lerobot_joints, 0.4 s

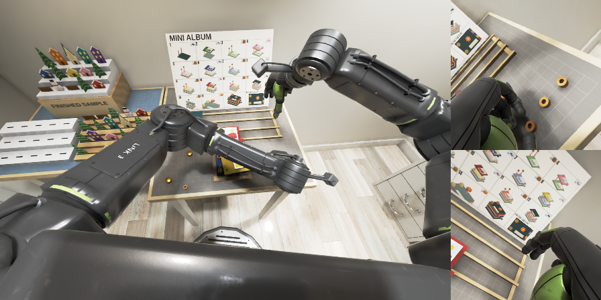R joints 80 37 -69 111 55 -88 58, 509 -108 195, -1 -1 -100, 99 17 -1, 74, tips 15 2 124, 24 92 125, 7 92 125, -10 40 66, -21 39 59. L joints 73 -9 -103 97 36 -92 106, 364 -153 10, 0 0 -100, -100 8 0, 13, tips 18 -27 107, 18 -66 108, 6 -44 74, -10 -40 66, -21 -39 59. Torso joints 391. Base. Head 5 57. Camera 93 4 547, 55 5 -84, 9 -100 0
{"right_j1.pos": 79.7, "right_j2.pos": 37.3, "right_j3.pos": -68.8, "right_j4.pos": 111.0, "right_j5.pos": 55.3, "right_j6.pos": -88.4, "right_j7.pos": 57.5, "right_grip.pos": 77, "right_thumb_x.pos": 15.2, "right_thumb_y.pos": 2.4, "right_thumb_z.pos": 124.3, "right_index_x.pos": 23.6, "right_index_y.pos": 91.5, "right_index_z.pos": 125.3, "right_middle_x.pos": 6.5, "right_middle_y.pos": 91.7, "right_middle_z.pos": 125.1, "right_ring_x.pos": -9.7, "right_ring_y.pos": 39.9, "right_ring_z.pos": 66.4, "right_little_x.pos": -21.1, "right_little_y.pos": 38.9, "right_little_z.pos": 59.3, "left_j1.pos": 72.8, "left_j2.pos": -8.7, "left_j3.pos": -103.2, "left_j4.pos": 97.2, "left_j5.pos": 35.8, "left_j6.pos": -92.2, "left_j7.pos": 106.4, "left_grip.pos": 13, "left_thumb_x.pos": 17.7, "left_thumb_y.pos": -27.2, "left_thumb_z.pos": 106.5, "left_index_x.pos": 17.9, "left_index_y.pos": -66.3, "left_index_z.pos": 107.7, "left_middle_x.pos": 6.0, "left_middle_y.pos": -43.7, "left_middle_z.pos": 74.3, "left_ring_x.pos": -10.1, "left_ring_y.pos": -40.2, "left_ring_z.pos": 65.7, "left_little_x.pos": -21.5, "left_little_y.pos": -39.3, "left_little_z.pos": 59.2, "t1.pos": 390.6, "forward.pos": 0.0, "left.pos": 0.0, "turn_left.pos": 0.0, "pan.pos": 4.9, "tilt.pos": 56.6}

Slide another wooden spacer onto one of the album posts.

{"right_j1.pos": 79.6, "right_j2.pos": 37.3, "right_j3.pos": -68.9, "right_j4.pos": 111.1, "right_j5.pos": 55.2, "right_j6.pos": -88.3, "right_j7.pos": 57.5, "right_grip.pos": 77, "right_thumb_x.pos": 15.3, "right_thumb_y.pos": 3.0, "right_thumb_z.pos": 124.1, "right_index_x.pos": 23.5, "right_index_y.pos": 91.7, "right_index_z.pos": 125.5, "right_middle_x.pos": 6.6, "right_middle_y.pos": 91.8, "right_middle_z.pos": 125.2, "right_ring_x.pos": -9.7, "right_ring_y.pos": 39.7, "right_ring_z.pos": 66.0, "right_little_x.pos": -21.6, "right_little_y.pos": 38.8, "right_little_z.pos": 59.3, "left_j1.pos": 69.1, "left_j2.pos": -8.2, "left_j3.pos": -102.8, "left_j4.pos": 95.7, "left_j5.pos": 32.2, "left_j6.pos": -91.9, "left_j7.pos": 104.5, "left_grip.pos": 13, "left_thumb_x.pos": 17.6, "left_thumb_y.pos": -27.3, "left_thumb_z.pos": 105.9, "left_index_x.pos": 17.9, "left_index_y.pos": -66.3, "left_index_z.pos": 107.7, "left_middle_x.pos": 6.0, "left_middle_y.pos": -44.0, "left_middle_z.pos": 74.7, "left_ring_x.pos": -10.3, "left_ring_y.pos": -40.3, "left_ring_z.pos": 65.9, "left_little_x.pos": -20.8, "left_little_y.pos": -39.5, "left_little_z.pos": 58.4, "t1.pos": 391.2, "forward.pos": 0.2, "left.pos": 0.1, "turn_left.pos": 0.0, "pan.pos": 4.9, "tilt.pos": 56.6}
